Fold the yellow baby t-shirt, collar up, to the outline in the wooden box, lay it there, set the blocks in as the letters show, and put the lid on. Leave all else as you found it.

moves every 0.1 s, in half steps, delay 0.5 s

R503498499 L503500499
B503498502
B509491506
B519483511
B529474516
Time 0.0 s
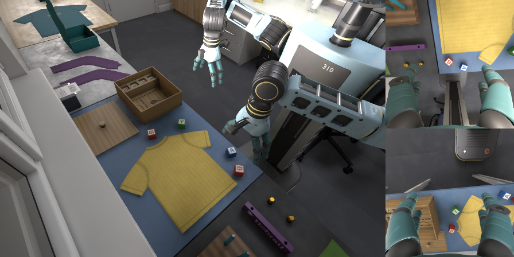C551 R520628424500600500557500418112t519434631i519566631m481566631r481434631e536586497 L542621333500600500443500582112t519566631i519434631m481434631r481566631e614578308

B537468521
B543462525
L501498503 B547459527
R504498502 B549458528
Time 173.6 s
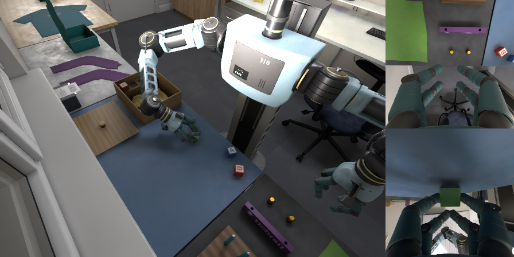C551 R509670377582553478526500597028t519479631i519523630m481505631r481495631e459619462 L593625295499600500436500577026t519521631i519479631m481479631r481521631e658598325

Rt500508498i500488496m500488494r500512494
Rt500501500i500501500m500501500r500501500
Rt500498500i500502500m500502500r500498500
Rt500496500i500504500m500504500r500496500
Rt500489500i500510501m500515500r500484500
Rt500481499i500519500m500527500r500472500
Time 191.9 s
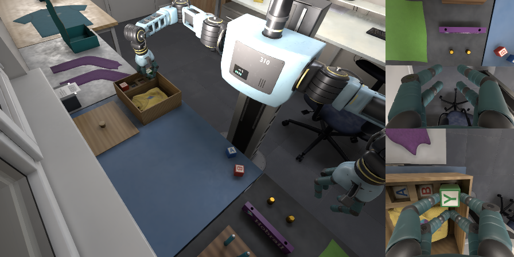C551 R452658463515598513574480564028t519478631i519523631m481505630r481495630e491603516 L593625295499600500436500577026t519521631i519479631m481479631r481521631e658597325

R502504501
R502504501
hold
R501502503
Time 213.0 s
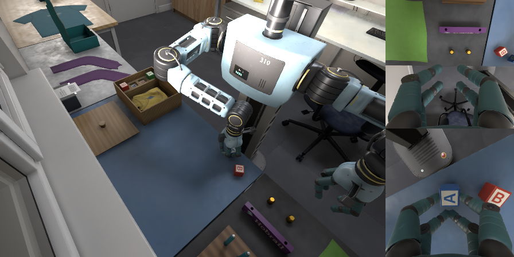C551 R541672358500600500527500404028t519478630i519522631m481504631r481493631e481603403 L593625295499600500436500577026t519521631i519479631m481479631r481521631e658598325

R495482504500538500500
R491482506498538499500
R487480509498538499500
R484480511500538500500
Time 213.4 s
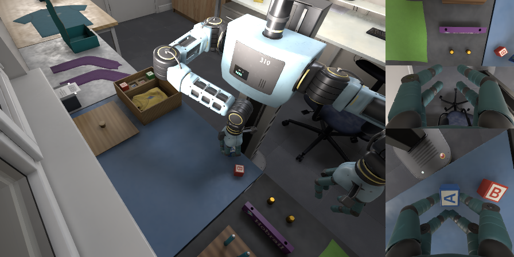C551 R541669358500600500516500401028t519478630i519522631m481504631r481493631e481602403 L593625295499600500436500577026t519521631i519479631m481479631r481521631e658598325

R481480512500538500500
R478482512500538500500
R477484514500538500500
R478484512500538500500
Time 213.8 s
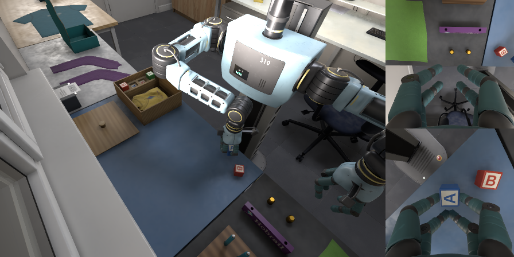C551 R540667358500600500493500400028t519478630i519522631m481504631r481493631e479601404 L593625295499600500436500577026t519521631i519479631m481479631r481521631e658598325

R482486514502536501500
R484488511502530501500
R486490510500524500500
hold
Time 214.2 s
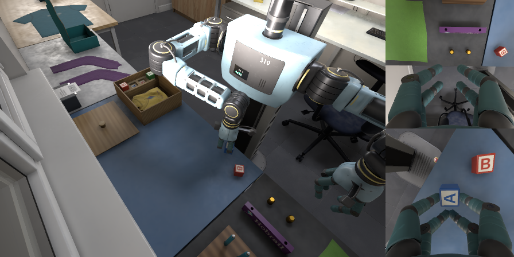C551 R536664360500600500471500404028t519478630i519522631m481504631r481493631e476599407 L593625295499600500436500577026t519521631i519479631m481479631r481521631e658598325

R495496504499508502500
hold
hold
R501498503500500500500
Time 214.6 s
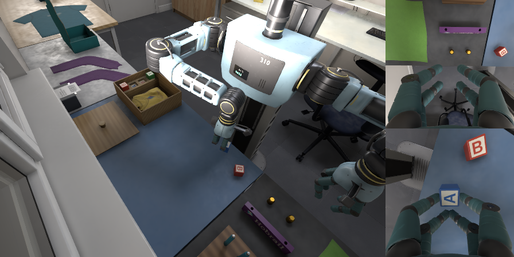C551 R533661361500600500454500411028t519478630i519522631m481504631r481493631e474598409 L593625295499600500436500577026t519521631i519479631m481479631r481521631e658598325

hold
R497498505500504500500
R494496506500510500500
R489494507500520500500
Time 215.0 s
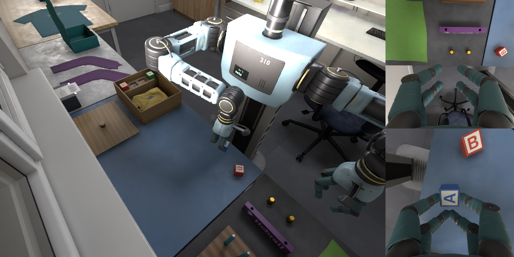C551 R533661362500600500450500413028t519478630i519522631m481504631r481493631e474598410 L593625295499600500436500577026t519521631i519479631m481479631r481521631e658598325

R486492508500532500500
R485492509500540500500
R482490510500544500500
R481490512500546500500
R477488514500546500500
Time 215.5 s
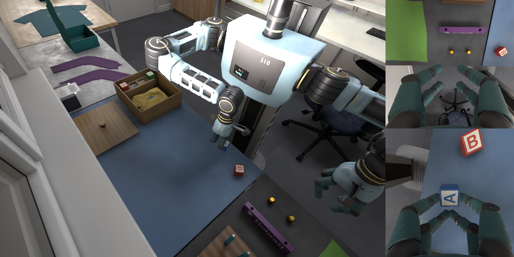C551 R532661362500600500448500415028t519478630i519522631m481504631r481493631e473598410 L593625295499600500436500577026t519521631i519479631m481479631r481521631e658598325

R476488516500546500500
R472486518500544500500
R469486519500544500500
R466486521500546500500
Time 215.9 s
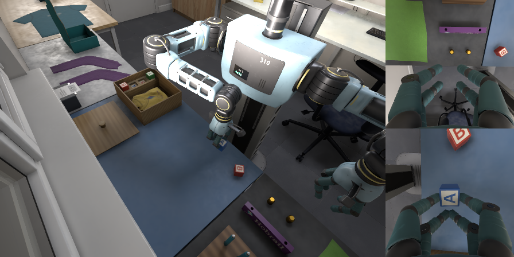C551 R529659363500600500430500429028t519478630i519522631m481504631r481493631e471597413 L593625295499600500436500577026t519521631i519479631m481479631r481521631e658598325

R464486524500546500500
R461484528499546502500
R458484530499544502500
R455484531500544500500
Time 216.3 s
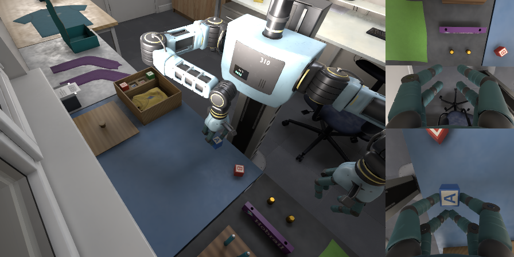C551 R525657365500600500413500450028t519478630i519522631m481504631r481493631e468596417 L593625295499600500436500577026t519521631i519479631m481479631r481521631e658598325

R453484534502544501500
R449482536502546501500
R444480540502546501500
R439480545500546500500
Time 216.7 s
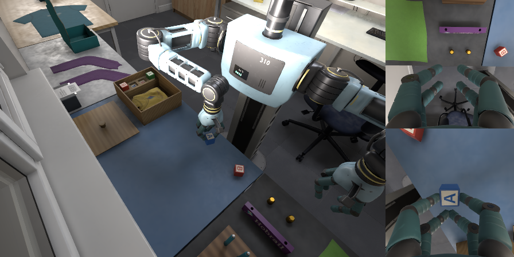C551 R519655369500600500403500476028t519478630i519522631m481504631r481493631e464595424 L593625295499600500436500577026t519521631i519479631m481479631r481521631e658598325

R433480550500544500500
R429480557500544500500e483490591
R427482560502546501500e487488596
R426482562502546501500
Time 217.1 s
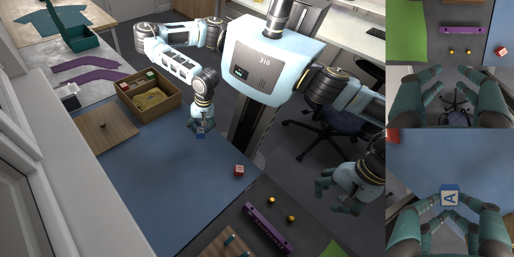C551 R511652375500600500400500502028t519478630i519522631m481504631r481493631e460594434 L593625295499600500436499577026t519521631i519479631m481479631r481521631e658598325

R426486562502546501500
R427488563502544501500
R428490566502544501500
R430490567499544502500
